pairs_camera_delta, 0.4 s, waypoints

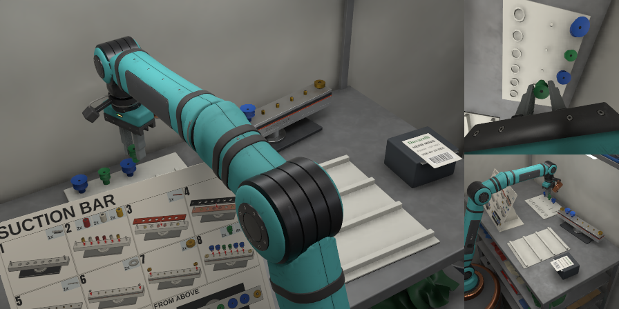R -218 -8 1281, 4 81 58, -79 -33 51, 26. Base. Camera 849, -4 -81 -59

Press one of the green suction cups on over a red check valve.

position x=+153 y=-95 z=+36 rotation rx=+0.2 ry=+0.2 rz=-0.2 grip=-26 | base forward=+0 left=+0 turn_left=+0.0
